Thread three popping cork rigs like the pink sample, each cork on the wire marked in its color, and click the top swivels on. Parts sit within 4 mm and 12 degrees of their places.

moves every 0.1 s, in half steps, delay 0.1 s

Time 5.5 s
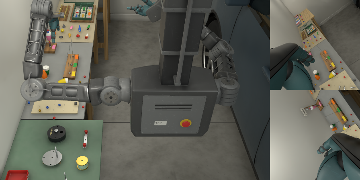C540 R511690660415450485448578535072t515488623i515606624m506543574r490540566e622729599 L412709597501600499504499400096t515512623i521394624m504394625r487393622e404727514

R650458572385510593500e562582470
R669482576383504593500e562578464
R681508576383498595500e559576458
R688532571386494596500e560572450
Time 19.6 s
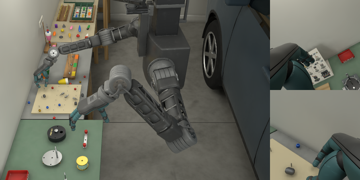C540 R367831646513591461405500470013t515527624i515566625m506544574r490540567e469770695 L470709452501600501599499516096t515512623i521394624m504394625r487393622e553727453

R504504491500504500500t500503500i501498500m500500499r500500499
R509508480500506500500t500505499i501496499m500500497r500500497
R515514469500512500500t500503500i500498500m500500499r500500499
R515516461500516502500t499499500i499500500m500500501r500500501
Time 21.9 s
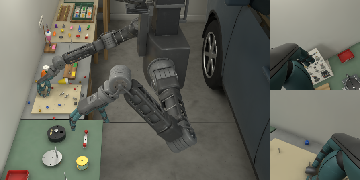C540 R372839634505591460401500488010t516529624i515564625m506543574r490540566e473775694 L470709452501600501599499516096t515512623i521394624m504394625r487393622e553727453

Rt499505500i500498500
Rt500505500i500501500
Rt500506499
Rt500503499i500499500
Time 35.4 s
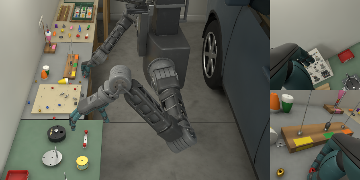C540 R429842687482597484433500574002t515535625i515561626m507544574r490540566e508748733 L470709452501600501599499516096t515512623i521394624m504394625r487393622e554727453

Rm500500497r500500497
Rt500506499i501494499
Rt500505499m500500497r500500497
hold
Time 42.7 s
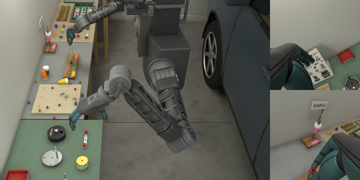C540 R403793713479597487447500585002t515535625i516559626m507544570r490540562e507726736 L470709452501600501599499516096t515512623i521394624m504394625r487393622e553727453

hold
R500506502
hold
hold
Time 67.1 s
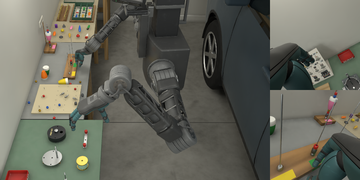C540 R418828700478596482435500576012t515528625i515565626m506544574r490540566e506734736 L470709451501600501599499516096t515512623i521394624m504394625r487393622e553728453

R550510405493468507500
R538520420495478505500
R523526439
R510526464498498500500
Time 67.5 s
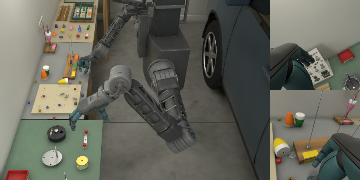C540 R427831682478594474422499562012t515528625i515565625m506544574r490540566e506734736 L470709452501600501599499516096t515512623i521394624m504394625r487393622e553728453

R503520481
R499512494
hold
hold
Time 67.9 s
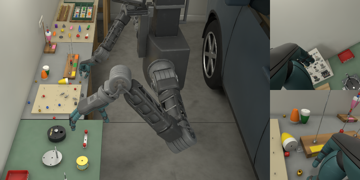C540 R428834678478594474422499562012t515528625i515565625m506544574r490540566e504739735 L470709452501600501599499516096t515512623i521394624m504394625r487393622e553728453

hold
R495504493
R487512486
R478520478500498500500
R475526476e471530485
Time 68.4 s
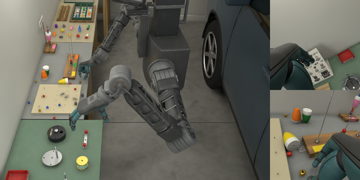C540 R426836676478594473422499562012t515528625i515565625m506544574r490540566e503741734 L470709452501600501599499516096t515512623i521394624m504394625r487393622e553728453

R482526481
R490522492500500498500
R500518498
R500510500
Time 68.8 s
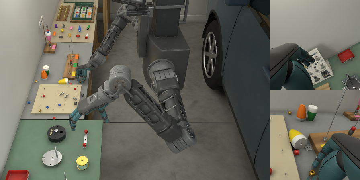C540 R423841673479594473421500562012t515528625i515565625m506544574r490540566e498746731 L470709451501600501599499516096t515512623i521394624m504394625r487393622e553728453

hold
R500502500
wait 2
Rt500506500i500495500
hold
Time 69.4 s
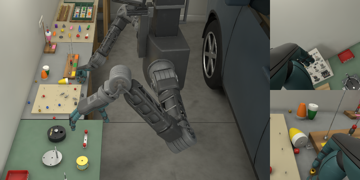C540 R423842673480594473421500561011t515528625i515565626m506544574r490540566e498747731 L470709452501600501599499516096t515512623i521394624m504394625r487393622e553728453

Rt500507500i501494500
Rt500506500i501494500
Rt500507499i501494500
Rt500505498i500496498m500500499
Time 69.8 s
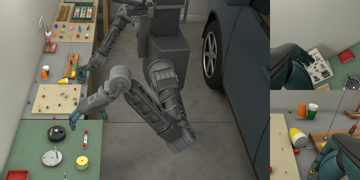C540 R423842673480594473421501561004t515533626i516559626m506544574r490540566e498747731 L470709452501600501599499516096t515512623i521394624m504394625r487393622e553728453

Rt500505498m500500498r500500498
Rm500500497r500500497
Rm500500497
hold
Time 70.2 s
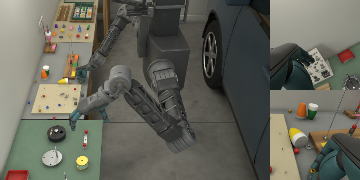C540 R423842673480594473421501561003t515534625i516559625m506544571r490540563e498747731 L470709452501600501599499516096t515512623i521394624m504394625r487393622e553728453

Rm500500498r500501499
R498500500
R498494502
R497484507
R496468513500502502500
R492454524500506500500
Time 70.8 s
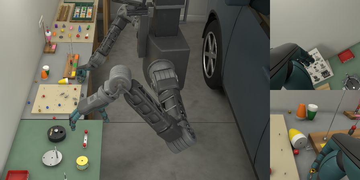C540 R423840673480594473421501562003t515534625i516559625m506544569r490541562e498746731 L470709451501600501599499516096t515512623i521394624m504394625r487393622e553728453

R486440545500512500500
R478428565500516500500
R478426577500518500500
R480426581500520500500
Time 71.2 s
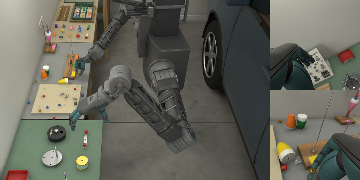C540 R420829682477594475426500567003t515534625i516559625m506544569r490541562e503738735 L470709452500600501599499516096t515512623i521394624m504394625r487393622e553728453

R482426581500520500500
R484426580500520500500
R484426580500520500500
R484424578500520500500
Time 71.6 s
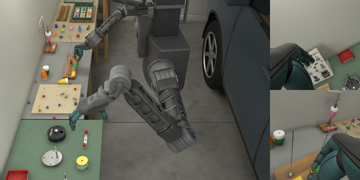C540 R416813699474594478436500577003t515534625i516559625m506544569r490541562e511727737 L470709452500600501599499516096t515512623i521394624m504394625r487393622e553728453

R483420574500516500500
R482420568502512500500
R477432549
R471450530500502500500
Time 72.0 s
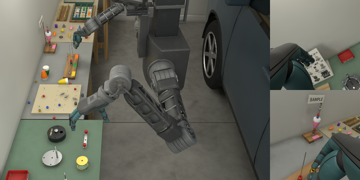C540 R412797714472594482446500584003t515534625i516559625m506544569r490541562e517719738 L470709452500600501599499516096t515512623i521394624m504394625r487393622e553728453

R471472509
R479488498
R489500494
hold
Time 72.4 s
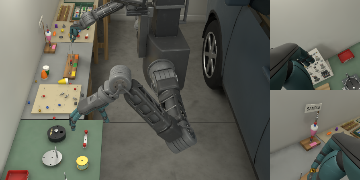C540 R407790718472594482447500585003t515534625i516559625m506544569r490541562e516720738 L470709452501600501599499516096t515512623i521394624m504394625r487393622e553728453

hold
R500500500
R500500498
R495500495
R488502492
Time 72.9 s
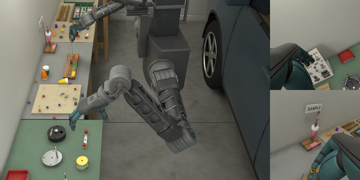C540 R406790718471594482447500585003t515534625i516559625m506544569r490541562e516720738 L470709452501600501599499516096t515512623i521394624m504394625r487393622e553728453

R482506489
R479510488
R486510490
R493510497
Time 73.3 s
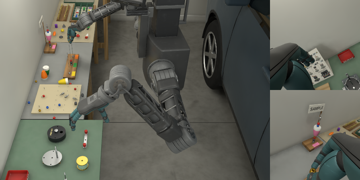C540 R403791715472594482447500585003t515534625i516559625m506544569r490541562e512723737 L470709452501600501599499516096t515512623i521394624m504394625r487393622e553728453

R500510500
R500512500
R500514500
R500514500
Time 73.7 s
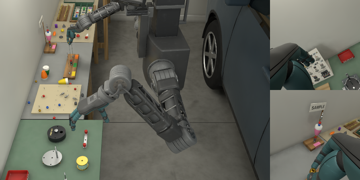C540 R403793715471594482447500585003t515534625i516559625m506544569r490541562e511724737 L470709452501600501599499516096t515512623i521394624m504394625r487393622e553728453

R500508500
hold
hold
R500514500
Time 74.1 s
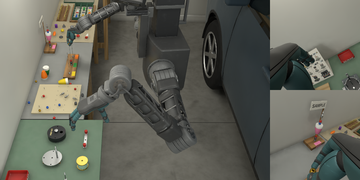C540 R402795715471594482447500585003t515534625i516559625m506544569r490541562e511725737 L470709452501600501599499516096t515512623i521394624m504394625r487393622e553728453

R500532500
R500560500
R502582500
R502596500
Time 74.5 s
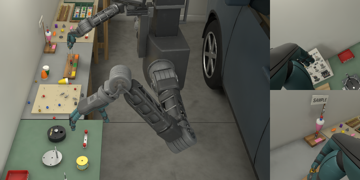C540 R402804715472594482447500585003t515534625i516559625m506544569r490541562e509727737 L470709452501600501599499516096t515512623i521394624m504394625r487393622e553728453

R502596500
R500578500
R500556500
R500534500
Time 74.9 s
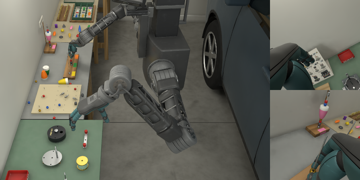C540 R402821715471594482447500585003t515534625i516559625m506544569r490541562e504734735 L470709451501600501599499516096t515512623i521394624m504394625r487393622e553728453

R500520500
R500508502
hold
hold
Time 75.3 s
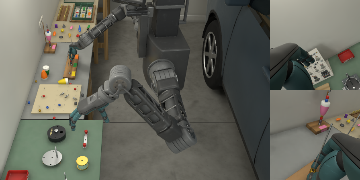C540 R402825715471594482447500585003t515534625i516559625m506544569r490541562e503736735 L470709452501600501599499516096t515512623i521394624m504394625r487393622e553728453

hold
Rt500502500i500498500
Rt500499500i500499500
Rt500498500i500502500
Rt500496500i500504500
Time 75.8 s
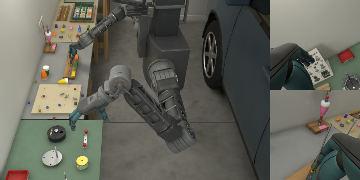C540 R403825715471594482447500585003t515533625i516559626m506544569r490541562e503736735 L470709452501600501599499516096t515512623i521394624m504394625r487393622e553728453

Rt500496500i499505500
Rt500496500m500500501r500500501
Rm500500502r500499502
Ri500501500m500499503r500499503
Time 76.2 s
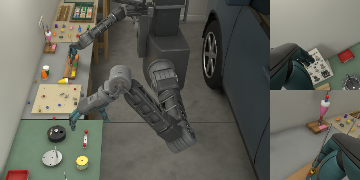C540 R403825715471594482447500585011t515528625i515564625m507544570r490541563e503736735 L470709452501600501599499516096t515512623i521394624m504394625r487393622e553728453

Ri500501500m500499503
Rm500500502r500500502
Rm500500502
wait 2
R504498501t500489500i500511500
R509494504t500483500i500517500
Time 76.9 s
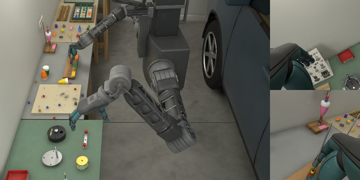C540 R403825715471594482447500585011t515528625i515565625m507543574r490540566e503736735 L470709452501600501599499516096t515512623i521394624m504394625r487393622e553728453

R516482509
R521464512
R520432509
R513406506502500498500
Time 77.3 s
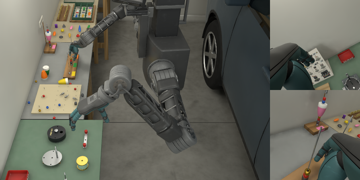C540 R406821717471594482447500585036t515512625i515582625m507543574r490540566e506732736 L470709452501600501599499516096t515512623i521394624m504394625r487393622e553728453

R504394501503500495500
R493394497503500495500
R474400493501500496500
R455418488501500496500
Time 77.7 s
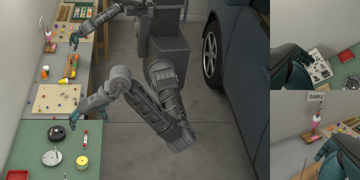C540 R407801717473595484447500585037t515511625i515582625m507543574r490540566e512723737 L470709452500600501599499516096t515512623i521394624m504394625r487393622e553728453

R431470488501500496500
R417522489503500495500
R414558485e415568471
R421572480504500497500
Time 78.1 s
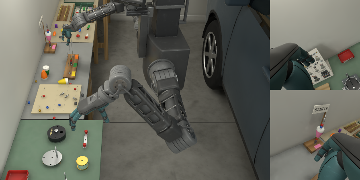C540 R394793715476596485447501585037t515511625i515582625m507543574r490540566e503731735 L470709452501600501599499516096t515512623i521394624m504394625r487393622e553728453

R427574469504500497500
R437578457504500497500
R444574441
R455570433502500500500
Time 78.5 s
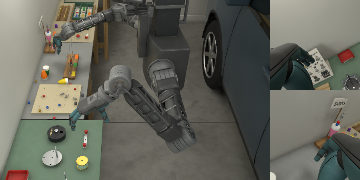C540 R379808709479597486447501585037t515511625i515582625m507543574r490540566e487744726 L470709452501600501599499516096t515512623i521394624m504394625r487393622e553728453

R465560441
R474550458
R483536477
R490524488
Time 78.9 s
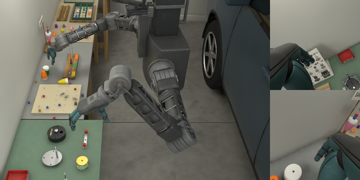C540 R371821697480597487447500585037t515511625i515582625m507543574r490540566e477754717 L470709451501600501599499516096t515512623i521394624m504394625r487393622e553728453

R495512497
hold
hold
hold
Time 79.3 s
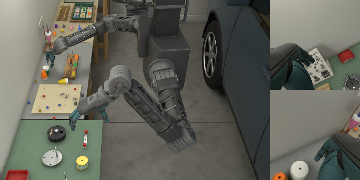C540 R370824695479597487447500585037t515511625i515582625m507543574r490540566e476756714 L470709452501600501599499516096t515512623i521394624m504394625r487393622e553728453

R493504495e491498494
R484510491e483502485
R473518485
R471526485500502500500
R479526488
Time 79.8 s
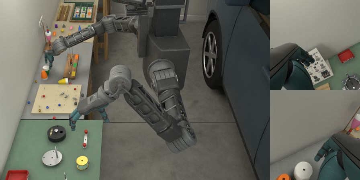C540 R367826694479597487447500585037t515511625i515582625m507543574r490540566e473756711 L470709452501600501599499516096t515512623i521394624m504394625r487393622e553728453

R489522494
R496516499
R500510500
hold
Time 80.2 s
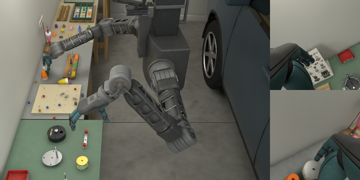C540 R364831692479597487448500585037t515511625i515582625m507543574r490540566e470759707 L470709452501600501599499516096t515512623i521394624m504394625r487393622e553728453

R500502500
hold
hold
Rt500507500i500495500
hold
